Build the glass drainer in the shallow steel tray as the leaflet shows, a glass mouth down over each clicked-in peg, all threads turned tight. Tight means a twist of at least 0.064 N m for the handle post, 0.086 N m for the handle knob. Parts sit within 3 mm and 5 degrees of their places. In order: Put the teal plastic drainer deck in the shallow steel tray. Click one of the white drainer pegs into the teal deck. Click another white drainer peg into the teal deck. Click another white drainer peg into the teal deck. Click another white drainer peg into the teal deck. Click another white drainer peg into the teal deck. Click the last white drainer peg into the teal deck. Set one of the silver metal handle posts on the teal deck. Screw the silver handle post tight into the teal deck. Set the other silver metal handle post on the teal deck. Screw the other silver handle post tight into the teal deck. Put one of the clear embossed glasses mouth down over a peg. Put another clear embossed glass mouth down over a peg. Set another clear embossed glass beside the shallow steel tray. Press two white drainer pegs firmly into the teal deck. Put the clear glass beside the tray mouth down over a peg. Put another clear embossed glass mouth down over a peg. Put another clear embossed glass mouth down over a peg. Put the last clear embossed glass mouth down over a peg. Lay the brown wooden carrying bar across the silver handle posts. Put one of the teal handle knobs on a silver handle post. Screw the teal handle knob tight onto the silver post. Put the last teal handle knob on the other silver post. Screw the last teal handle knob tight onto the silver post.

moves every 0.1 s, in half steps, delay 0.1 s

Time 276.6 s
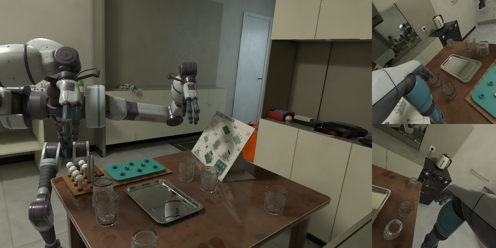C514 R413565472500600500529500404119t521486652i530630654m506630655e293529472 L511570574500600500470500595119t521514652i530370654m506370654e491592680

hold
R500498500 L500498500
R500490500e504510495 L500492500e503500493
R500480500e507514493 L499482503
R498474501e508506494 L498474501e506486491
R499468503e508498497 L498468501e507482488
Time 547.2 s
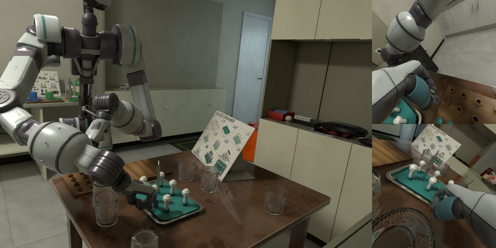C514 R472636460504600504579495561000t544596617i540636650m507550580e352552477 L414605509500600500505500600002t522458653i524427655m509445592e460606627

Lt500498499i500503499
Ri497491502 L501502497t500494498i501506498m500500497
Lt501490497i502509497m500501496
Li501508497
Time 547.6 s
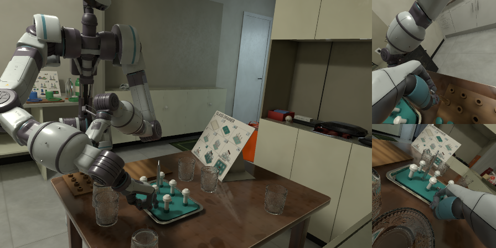C514 R472636460504600504579495561000t544596617i540636649m507550580e353552477 L414605509500600500505500600000t521457652i525429654m509446590e460606627

Ri497490503 Li501508497m500500496
Lm500500496
Ri497489504 Lm500500496
Lm500500496
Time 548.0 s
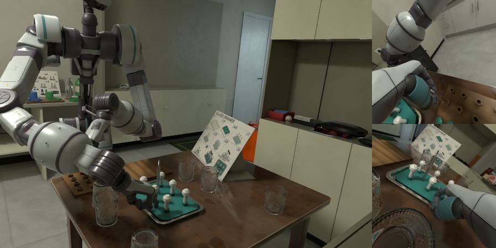C514 R472636460504600504579495561000t544596617i540636649m507550580e353552477 L414605509500600500505500600000t521457652i524429654m509446585e460606627

L501496497
Ri497490504 L501476497m500500496
L507452495
L524432489m500499497
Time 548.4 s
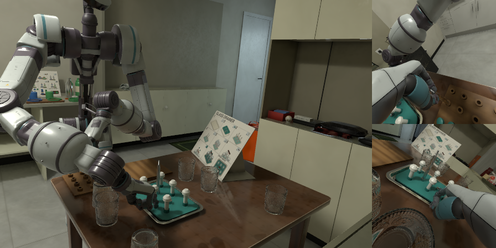C514 R472636460504600504579495561000t544596617i540636650m507550580e353552477 L414599509500600499505501600000t521457652i524429654m509446581e460605624

Ri498491504 L547428483502498499500
L574444476500496500500
Ri498491503 L596470470501494502500
R500522500i498492503 L605484467501492502500
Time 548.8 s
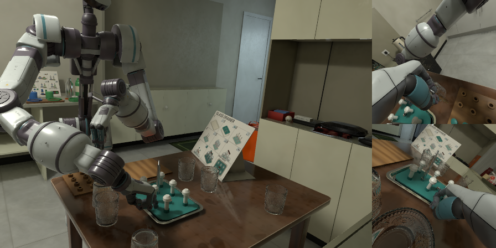C514 R472635460504600504579495561000t544596617i540636650m507550580e352552477 L428588505500600499502501600000t521457652i524429654m509445579e467602616

Ri498493502 L605484467500492500500
Ri497492502 L605486467500494500500
Ri497493502 L605486467498494501500
Ri497492503 L606486469498494501500
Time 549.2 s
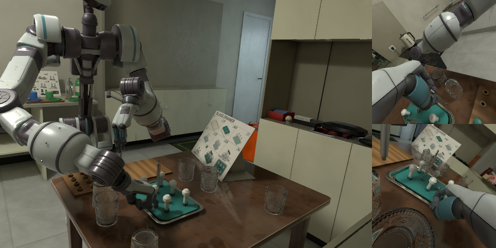C514 R472636460504600504579495561000t544596617i540636649m507550580e353552477 L450584497499600499497501600000t521457652i524429654m509445579e476597613

L604486470500494500500
Ri497491503 L603486468500492500500
L605488467498492501500
L604488470498494501500
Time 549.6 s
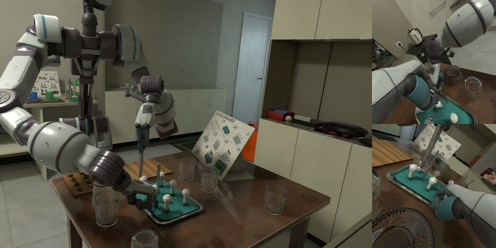C514 R472636460504600504579495561000t544596617i540636650m507550580e353552477 L472581491498600499492501600000t521457652i524429654m509445579e485592610

L604492470498494501500
L600510471498494501500
L588534473498494501500
L559562481499496498500
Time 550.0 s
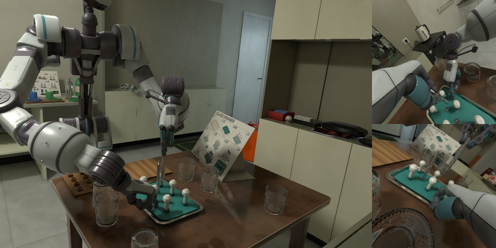C514 R472636460504600504579495561000t544596617i540636650m507550580e353552477 L493583484497600498488501599000t521457652i524429654m509445579e491588609

L531580491
L512574498t503491498m500499499
Ri497492503 L504552499
L500528500
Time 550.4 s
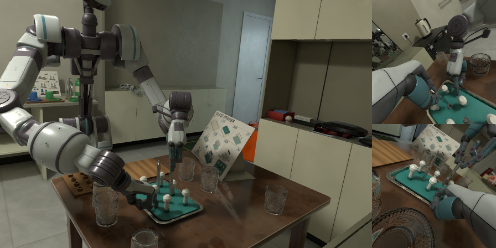C514 R472636460504600504579495561000t544596617i540636650m507550580e353552477 L497596483498600498488501599000t521457653i524429654m509444579e490590614

L499512498
hold
hold
hold
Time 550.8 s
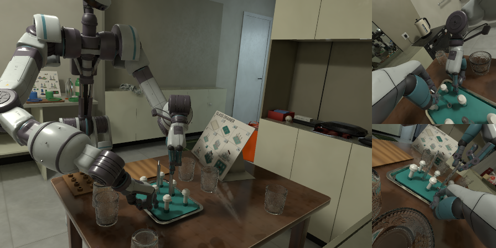C514 R472636460504600504579495561000t544596617i540636650m507550580e353552477 L497597483499600498488502599000t521456653i524429654m509444578e489591614

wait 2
L501504497
hold
L502504499
hold
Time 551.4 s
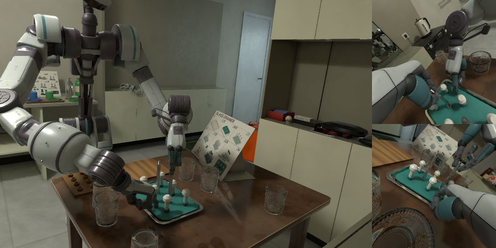C514 R472636460504600504579495561000t544596617i540636650m507550580e353552477 L496598483499600498488502599000t521456653i524429654m509444578e489591614

hold
Ri498492502 L502504499
L501508502502500499500
L501512504
Ri497491503 L501512504502500499500
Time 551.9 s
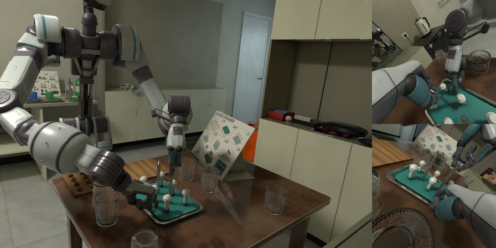C514 R472636460503600504579495561000t544596617i540636649m507550580e353552477 L496599484499600499488501599000t521456653i524429654m509444578e489591615

L501512502
Ri497490504 L502512499502500499500
L501512497
L503508497
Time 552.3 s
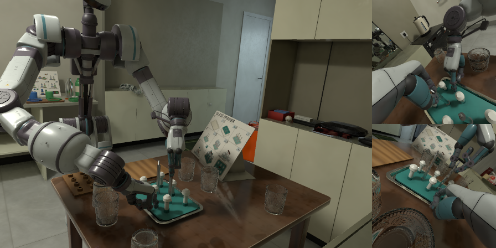C514 R472636460504600504579495561000t544596617i540636649m507550580e353552477 L496601484500600500488500599000t521456653i524429654m509444578e489591616

Ri497491503 L503508497
L504510499
L502510499
L502510499
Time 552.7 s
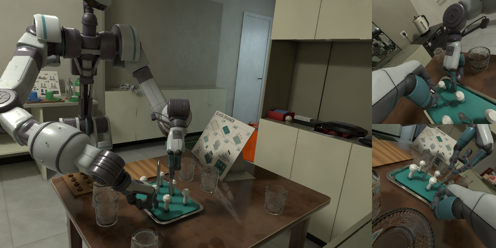C514 R472636460504600504579495561000t544596617i540636650m507550580e353552477 L496602484500600500488500599000t521456653i524429654m509444578e488592616

L501508497
L501502497
hold
hold
hold
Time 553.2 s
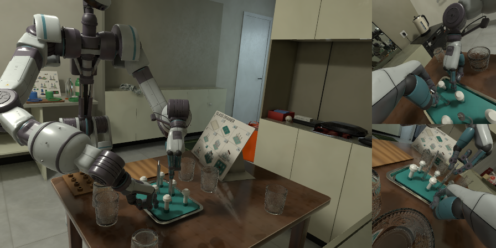C514 R472636460504600504579495561000t544596617i540636650m507550580e353552477 L496602484500600500488500599000t521456653i524429654m509444578e488592616

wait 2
Lt501490497i501509497
Ri498492503 Lt501497499i501503499m500500502
Lt500505500i501495500m500500503
Li500495500m500500504
hold
Lt501502500m500500502
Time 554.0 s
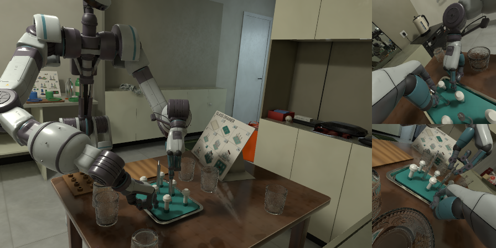C514 R472636460504600504579495561000t544596617i540636650m507550580e353552477 L496602484500600500488500599006t521460653i525424654m509444582e488592616

Li499500500m500500502
Lt501499500i499502500
Lt501495499i500505499m500500502
Lt501489498i501510498
Lt501487498i502512498
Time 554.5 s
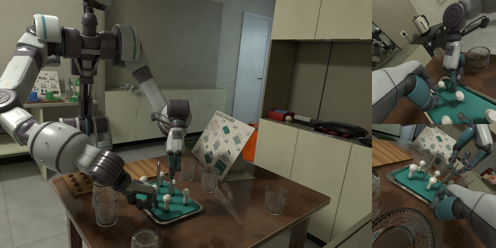C514 R472636460504600504579495561000t544596617i540636650m507550580e353552477 L496602484500600500488500599001t523457652i524428654m509444585e488592616

Lt499490498i502511498m500500501
Lt498490498i502510497
Lt498490497i503510496
Lt497489497i503510496m500500501
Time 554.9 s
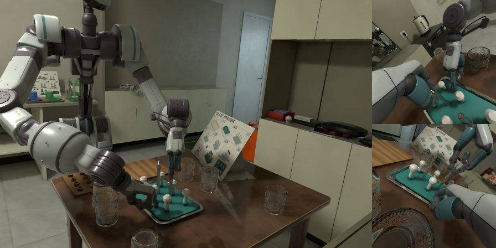C514 R472636460504600504579495561000t544596617i540636650m507550580e353552477 L496602484500600500488500599000t521456653i525429654m509444586e488592616

L504504499t498488498i504511497
Lt498487498i504511497
Ri497491503 Lt498487498i503512497
Lt499487498i501512497
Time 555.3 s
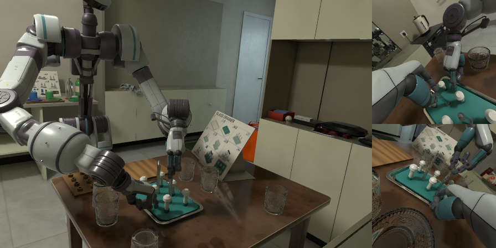C514 R472636460504600504579495561000t544596617i540636650m507550580e353552477 L496602484500600500488500599000t515453653i531431655m509444586e488592616

Li500512497
Lt497498499i503502499
Lt495500499i505500499
Lt495502499i504498499
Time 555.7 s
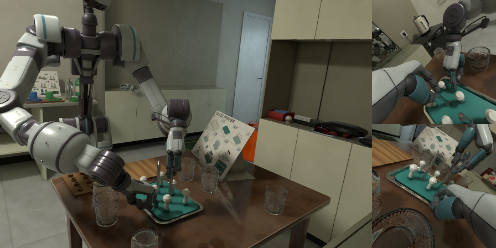C514 R472636460504600504579495561000t544596617i540636650m507550580e353552477 L496602484500600500488500599000t510451653i535433654m509444586e488592616

Lt500505500i500496500
Lt506508500i493493500
Lt512508500i489493500
Lt512506500i489495500
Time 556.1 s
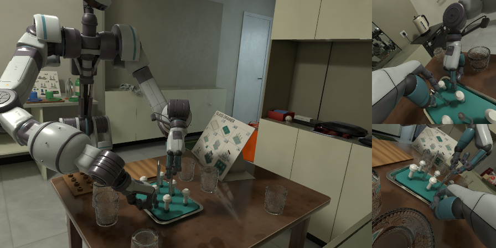C514 R472636460504600504579495561000t544596617i540636650m507550580e353552477 L496602484500600500488500599003t515458653i530426654m509444586e488592616

Lt508500500i494501500
Lt504492499i498508499
Lt502488498i501512498
Lt499489497i502511497
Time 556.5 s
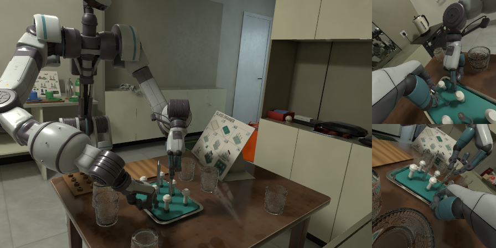C514 R472636460504600504579495561000t544596617i540636650m507550580e353552477 L496602484500600500488500599000t522457653i524428654m509444586e488592616

hold
Lt498490497
Lt499489498i503510497
Lt498488498i504511497
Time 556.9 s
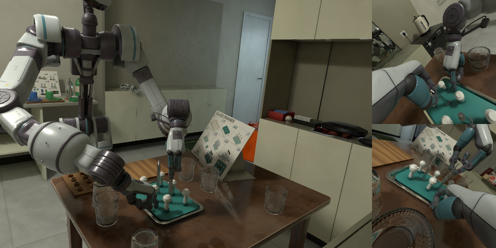C514 R472636460504600504579495561000t544596617i540636650m507550580e353552477 L496602484500600500488500599000t520456653i526429654m509444587e488592616

Lt498488498i504511497
Lt498487498i503512497
Li502512496
Lt501487497i501512496
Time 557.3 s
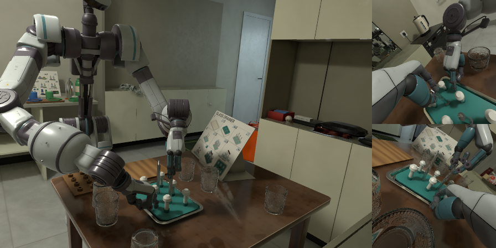C514 R472636460504600504579495561000t544596617i540636650m507550580e353552477 L496602484500600500488500599000t514453653i532431655m509444587e488592616

Ri498491504 Lt497497499i503503499
Lt495500500i504501500
Lt494501500i504499500
Ri498493503 Lt498503500i501497500
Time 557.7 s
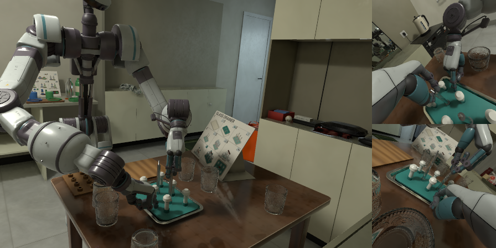C514 R472635460504600504579495561000t544596617i540636650m507550580e353552477 L496602484500600500488500599000t508452653i537433655m509444587e488592616

Lt504507500i496494500
Lt511508500i490493500
Lt513507500i488494500
Lt510502499i492498499
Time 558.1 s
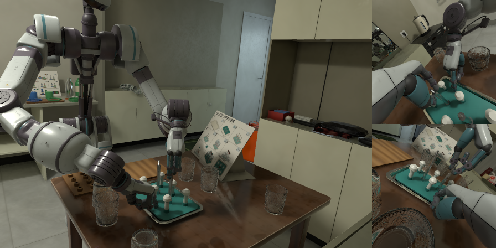C514 R472635460504600504579495561000t544596617i540636650m507550580e353552477 L496602484500600500488500599004t518459653i528425654m509444587e488592616

Ri497493502 Lt505495499i497505499
Lt502490498i500511498
Lt501488498i501512498
Ri498493502 Lt499490497i502511497
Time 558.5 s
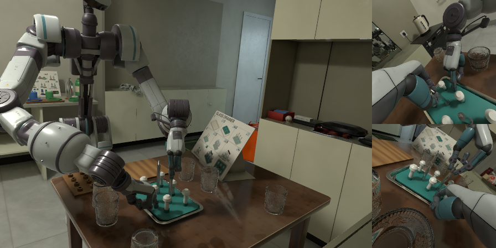C514 R472636460504600504579495561000t544596617i540636650m507550580e353552477 L496602484500600500488500599000t522457653i524428654m509444587e488592616

Ri498492502 Lt498490497
Lt498489497i503510496
Ri498491502 Lt498489498i504510497
Lt498488498i504511497
